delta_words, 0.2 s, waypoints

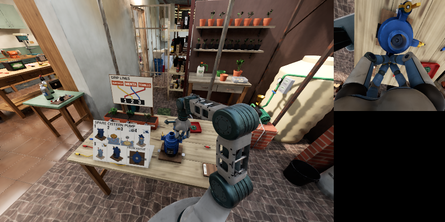R 94 577 514, 0 100 0, 64 0 77, 8, tips 0 -13 157, 14 0 157, 0 14 157, -15 0 157. Base. Camera 781, 0 58 81, 100 0 0

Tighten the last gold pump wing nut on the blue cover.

R down 1 cw 4 close 8t500511494i485500492m500482490r516500491 B500500500
